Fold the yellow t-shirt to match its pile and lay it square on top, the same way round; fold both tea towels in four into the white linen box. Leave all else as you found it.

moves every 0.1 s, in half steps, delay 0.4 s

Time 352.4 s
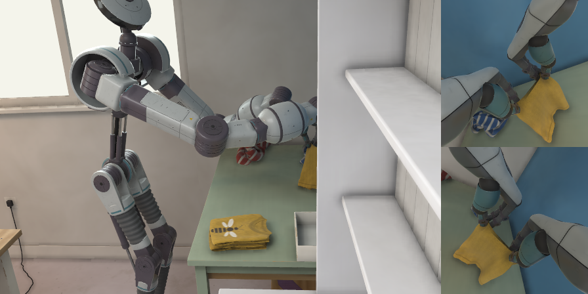C520 R600675689511599506561489578000t521545654i529565656m506565654e478631618 L585675714510599507402512481000t522452654i530431655m506435655e480674780

R441568466511498485500 L443564468509500486500
R443570466511498485500 L445566467509500484500
R445570467513500485500 L447568467511500483500
R448572469513500483500 L450572470511500485500e459522501
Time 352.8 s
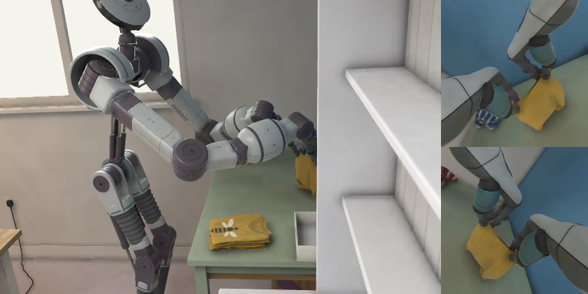C520 R587683681523596513559476577000t521545654i529565656m506564654e460644603 L572683706523596514405525483000t522452654i530431655m506435655e471680781

R448576471511500483500 L451572472511500485500e461520501
R453576472511500483500 L453572474511500483500e463518498
R455568473511498485500 L455566473509500486500
R457558475510500488500 L460558476508500488500
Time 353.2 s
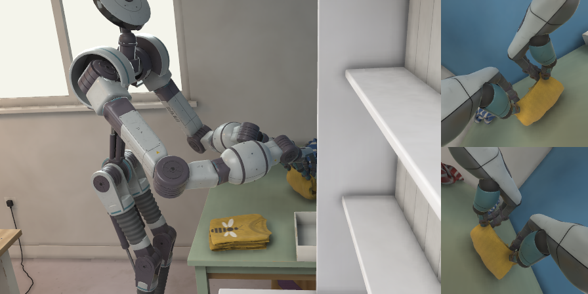C520 R576697674534592520556463574000t521545654i529565656m506564654e443655596 L561697699534592521408537485000t522451654i530431656m506435655e461685781

R465544479506500490500 L467544479506500490500
R472534484505500493500 L472534484505500493500
R486518491 L484516491503500495500
R495510497
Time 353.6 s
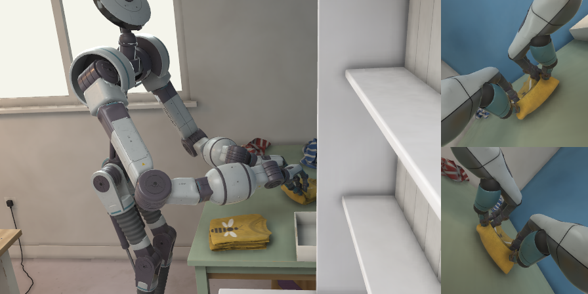C520 R567710669544586527551452572000t521546654i529565656m506564654e428664595 L552710694543586527413548488000t522451654i530430656m506435655e453689780

L500502502
hold
hold
hold
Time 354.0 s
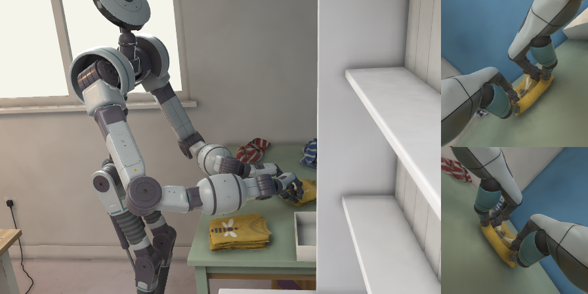C520 R563714667547584528549449571000t521546654i529565656m506564654e422668595 L548714692547584529415551489000t522451654i530430656m506435655e451690779

L500500500
hold
R500494498 L500494500
R498482498 L498482500
R496470499 L498470498
R494464499 L493464497e511496502
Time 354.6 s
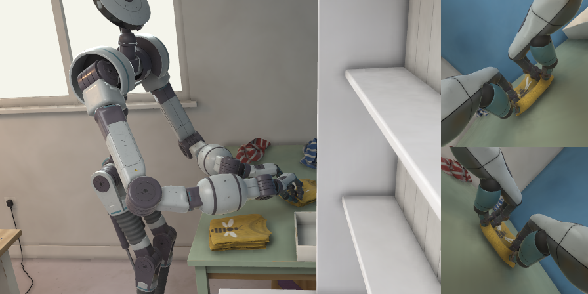C520 R564715667546584528549449571000t521546654i529565656m506564654e422667595 L548715692546584529415551489000t522451654i530430656m506435655e451690779

R489462496 L488462494500502500500
R484462493 L486462491
R477466489 L480466486
R472470484 L474470483
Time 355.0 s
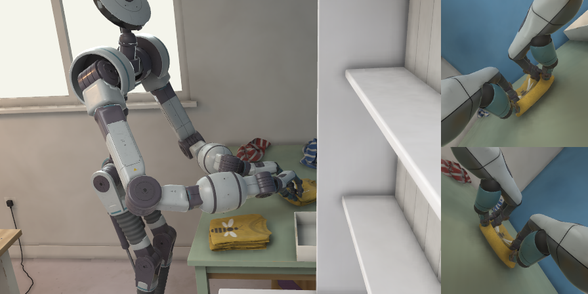C520 R563710666547584528549449571000t521546654i529565656m506564654e422665592 L548710692546584529415551489000t522451654i530430656m506435655e452690779

R468482478 L467482481
R467494479 L465494479
R467508479e469494480 L467508479
R469518480e470496484 L469518480
